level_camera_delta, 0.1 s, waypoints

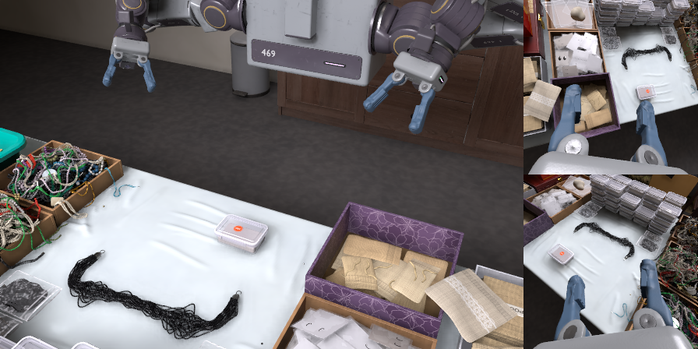R -272 425 959, 8 55 -83, -92 -29 -28, 72. L 199 371 706, -54 73 -43, -66 -4 75, 72. Base. Camera 714, -1 56 83, 100 1 0

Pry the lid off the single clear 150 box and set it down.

R501501502500500500500 L501501502500500500500 B516501500
